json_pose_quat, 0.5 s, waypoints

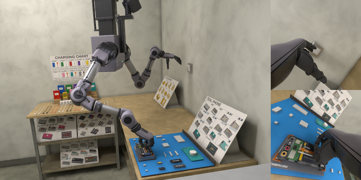R 317 -433 48, -1 0 -100, 99 14 -1, 0, tips 15 40 108, 21 50 109, 5 43 71, -11 40 63, -27 38 57. L 480 345 444, 35 24 -91, -93 1 -35, 96, tips 15 12 123, 26 -105 124, 5 -106 125, -16 -106 122, -40 -102 103. Base. Camera 474 -1578 665, -18 96 -22, 98 17 -5
{"right": {"position": [0.317, -0.433, 0.048], "rotation": [0.001, -0.658, -0.753, 0.004], "gripper": 0.000, "thumb": [0.015, 0.040, 0.108], "index": [0.021, 0.050, 0.109], "middle": [0.005, 0.043, 0.071], "ring": [-0.011, 0.040, 0.063], "little": [-0.027, 0.038, 0.057]}, "left": {"position": [0.480, 0.345, 0.444], "rotation": [0.212, -0.701, 0.679, -0.042], "gripper": 0.096, "thumb": [0.015, 0.012, 0.123], "index": [0.026, -0.105, 0.124], "middle": [0.005, -0.106, 0.125], "ring": [-0.016, -0.106, 0.122], "little": [-0.040, -0.102, 0.103]}, "base": [0.000, 0.000, 0.000]}

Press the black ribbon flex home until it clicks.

{"right": {"position": [0.314, -0.427, 0.032], "thumb": [0.016, 0.042, 0.107], "index": [0.021, 0.048, 0.108], "ring": [-0.011, 0.041, 0.063]}}
